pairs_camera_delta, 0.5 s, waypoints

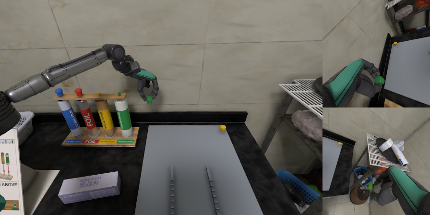R 432 116 206, 3 82 57, 55 -49 68, 11, tips 14 28 124, 15 65 125, 7 44 74, -10 41 66, -22 39 60. L -52 -44 645, 4 82 57, -79 37 -49, 19, tips 15 -31 124, 24 -65 125, 6 -64 125, -10 -42 56, -22 -42 51. Base. Head 25 30. Camera 1358, -4 -83 -56

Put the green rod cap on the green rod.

R: position x=+0 y=+0 z=+0 thumb thumb_x=-1 thumb_y=+0 thumb_z=+0 index index_x=+0 index_y=+0 index_z=+1 middle middle_x=+0 middle_y=+0 middle_z=+0 ring ring_x=+0 ring_y=+0 ring_z=-2 little little_x=+0 little_y=+0 little_z=+0 | L: position x=-102 y=-63 z=-28 rotation rx=+0.2 ry=+0.9 rz=+0.6 grip=-14 thumb thumb_x=+1 thumb_y=-10 thumb_z=-3 index index_x=-1 index_y=+5 index_z=-1 middle middle_x=+0 middle_y=+4 middle_z=-1 ring ring_x=+0 ring_y=+0 ring_z=+0 little little_x=+0 little_y=+0 little_z=+0 | base forward=+0 left=+0 turn_left=+0.0
